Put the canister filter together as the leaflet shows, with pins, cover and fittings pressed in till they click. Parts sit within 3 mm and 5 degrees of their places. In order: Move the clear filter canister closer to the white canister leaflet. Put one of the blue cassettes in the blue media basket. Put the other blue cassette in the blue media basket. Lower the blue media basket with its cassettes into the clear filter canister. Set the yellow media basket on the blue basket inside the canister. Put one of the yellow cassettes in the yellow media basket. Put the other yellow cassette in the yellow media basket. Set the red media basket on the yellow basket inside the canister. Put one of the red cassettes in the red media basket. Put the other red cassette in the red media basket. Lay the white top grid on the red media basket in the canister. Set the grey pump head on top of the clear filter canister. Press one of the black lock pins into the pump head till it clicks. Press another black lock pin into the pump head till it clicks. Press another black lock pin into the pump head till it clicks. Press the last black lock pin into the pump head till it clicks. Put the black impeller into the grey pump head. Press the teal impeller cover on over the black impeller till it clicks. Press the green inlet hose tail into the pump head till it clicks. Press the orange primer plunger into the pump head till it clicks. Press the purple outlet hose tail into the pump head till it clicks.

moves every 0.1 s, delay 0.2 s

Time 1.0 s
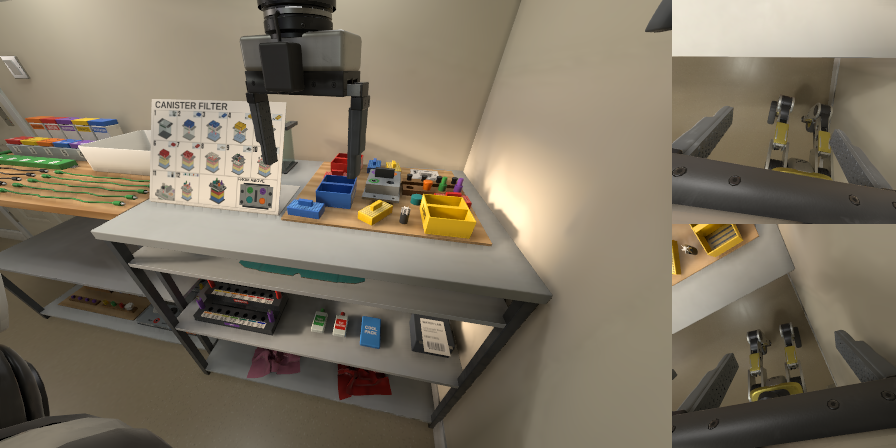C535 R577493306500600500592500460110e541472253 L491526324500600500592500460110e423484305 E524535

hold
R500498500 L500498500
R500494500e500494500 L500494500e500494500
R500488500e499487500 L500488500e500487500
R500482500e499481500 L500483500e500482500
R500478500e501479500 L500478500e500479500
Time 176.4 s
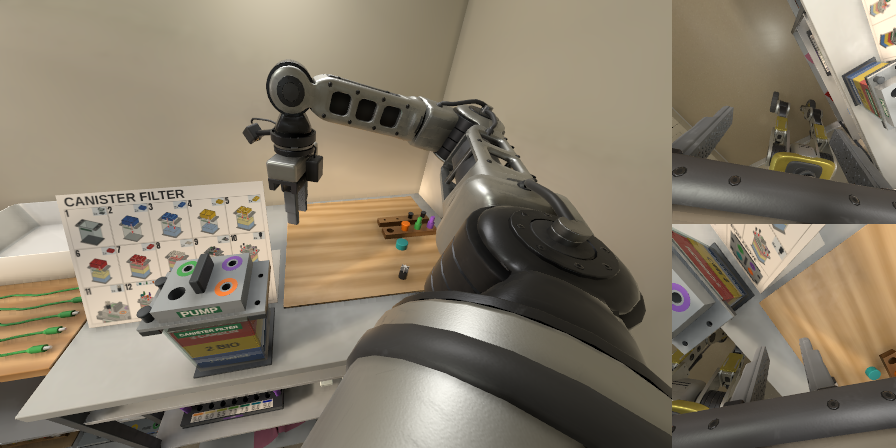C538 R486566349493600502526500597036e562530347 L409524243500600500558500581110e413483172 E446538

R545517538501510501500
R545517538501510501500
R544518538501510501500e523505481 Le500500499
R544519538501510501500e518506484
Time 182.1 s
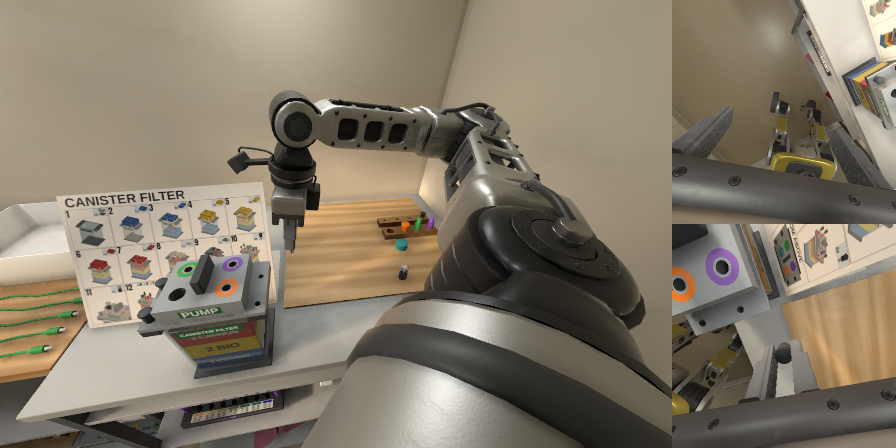C538 R474571328485599498489500599017e548527352 L409525243500600500558500581110e413483172 E446538

R488503488500498501500
R495503495500499501500
hold
R500500500
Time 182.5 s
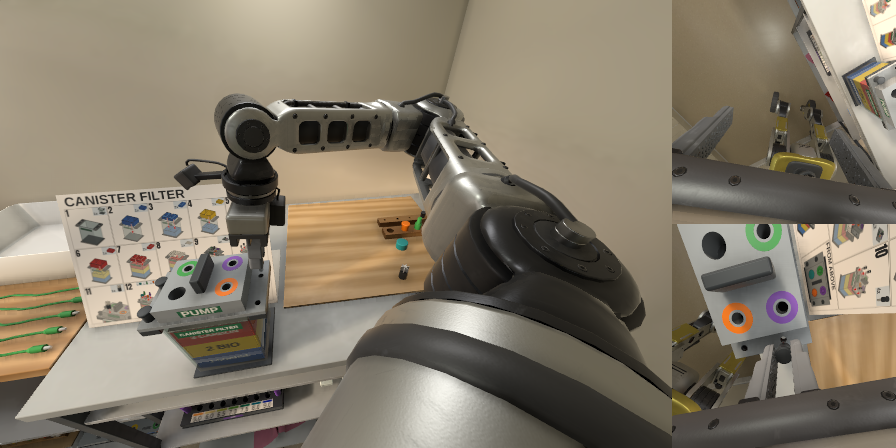C538 R466572320485599498483500599017e538526353 L409524243500600500558500581110e413483172 E446538

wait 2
R500501501
R500503501
R500507501
R500511500
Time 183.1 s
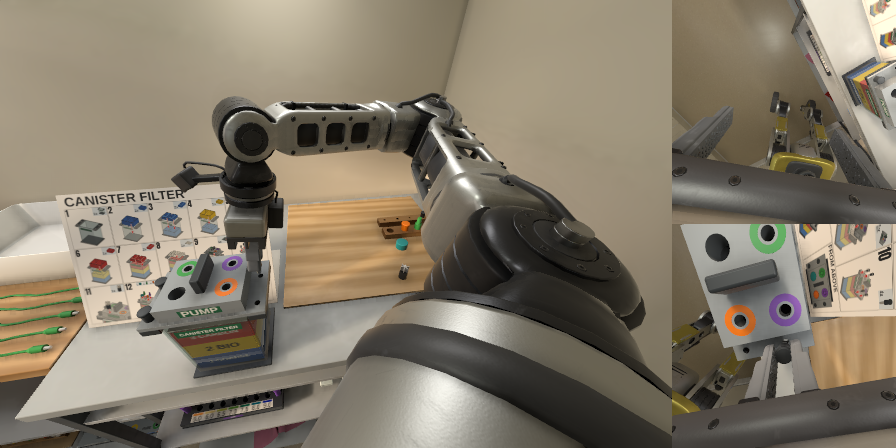C538 R466572320485599497483500599017e538526353 L409524243500600500558500581110e413483172 E446538

R500514500
R500514500
R500512501
R500510501
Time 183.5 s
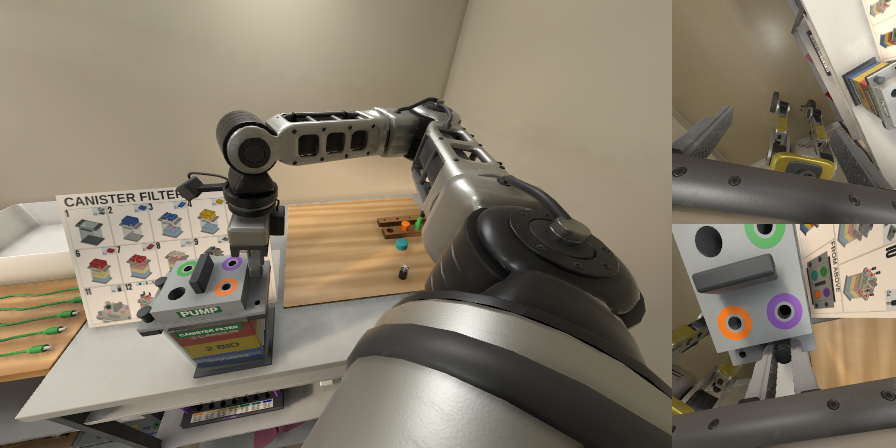C538 R465577320484599497483500599017e539528353 L409524243500600500558500581110e413483172 E446538

R500512501
R500513501
R501511501
hold
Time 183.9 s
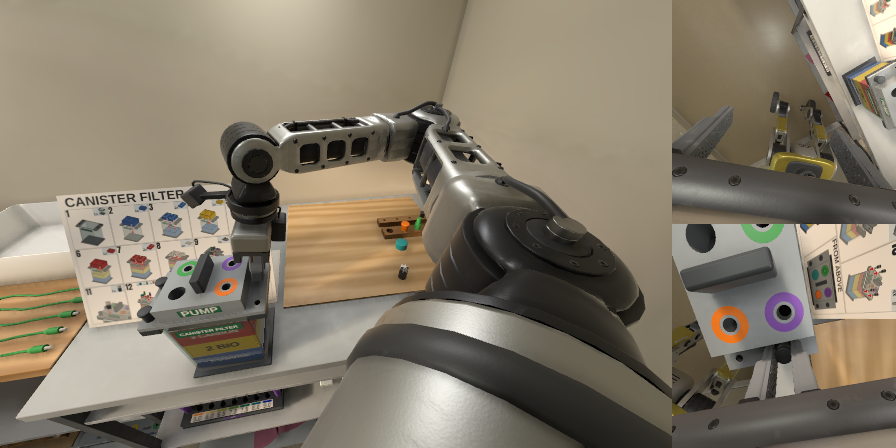C538 R465579320484599497483500599017e539529354 L409524243500600500558500581110e413483173 E446538

hold
R501506501
R501501501500500499511
R501500501
R500500500500500499500
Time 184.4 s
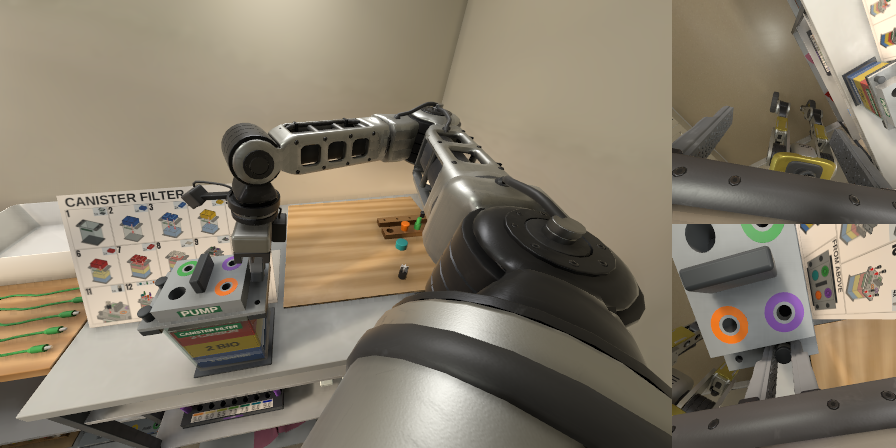C538 R465579320484599497483500599017e539529353 L409524243500600500558500581110e413483173 E446538

hold
R500499500
R500494501
R500487501
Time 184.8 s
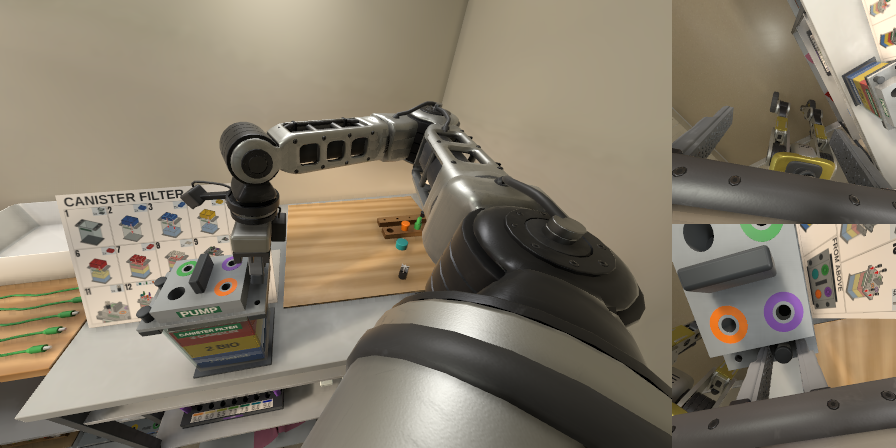C538 R466579320485599497483500599028e539529353 L409524243500600500558500581110e413483172 E446538

R503479504500501500500
R508475510500503500500
R520478523500508500500
R530484534500513500508
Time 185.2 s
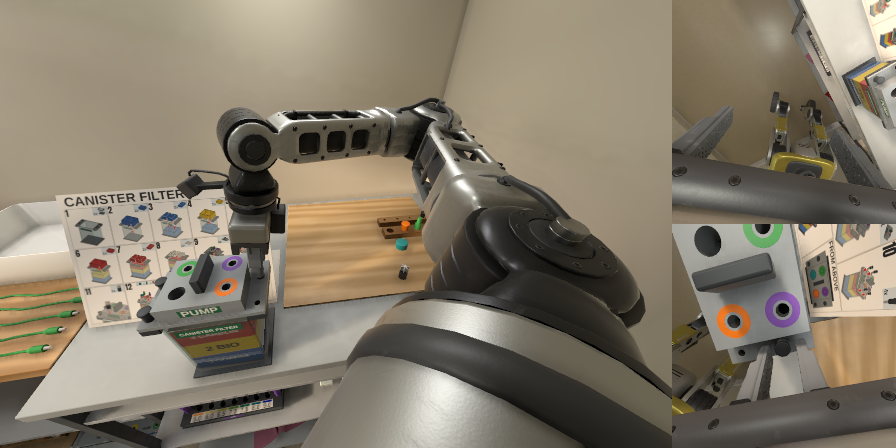C538 R467572321485599497484500599028e541527353 L409524243500600500558500581110e413483172 E446538

R537491540500517500500
R540497543500519500500
R542503543500520499500
R542506542500521499500
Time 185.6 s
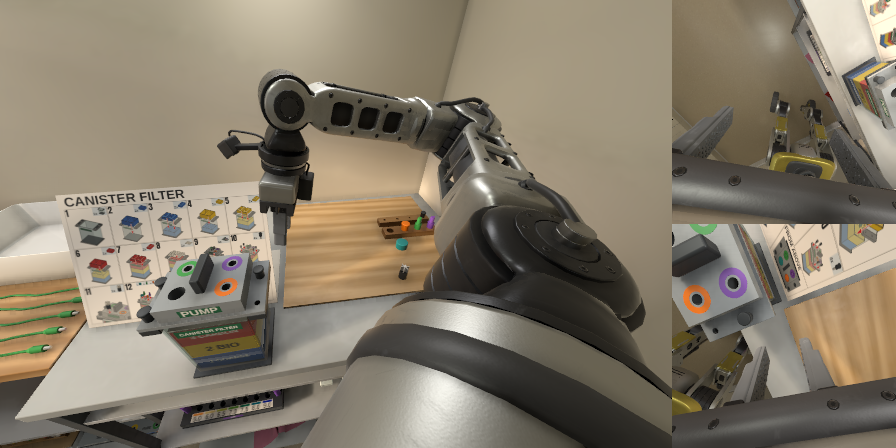C538 R483566339484599501509501600036e561529347 L409524243500600500558500581110e413483172 E446538

R542508540500521500500
R543510540501521500500
R544512539501521499500e527509478 Le500500499
R544514539500521499500
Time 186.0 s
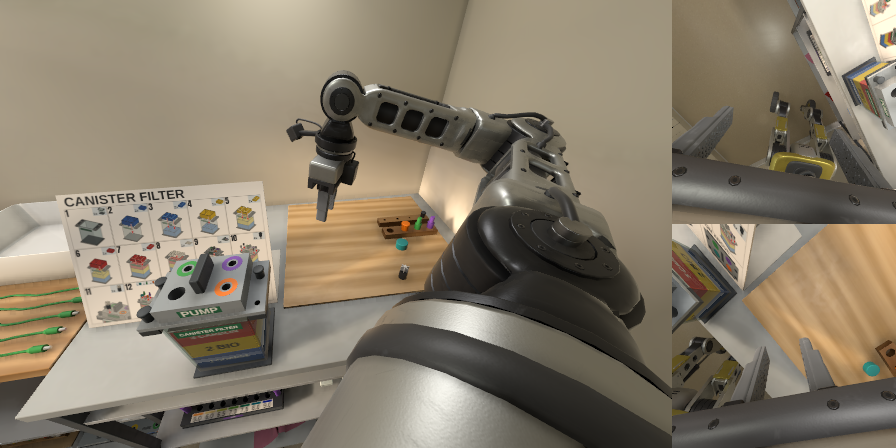C538 R499569355485599505537501593036e578532337 L409524243500600500558500581110e413483172 E446538

R543515538500521500500
R544516537501521500500
R544516537501521500500
R544517536500521499500e507504491
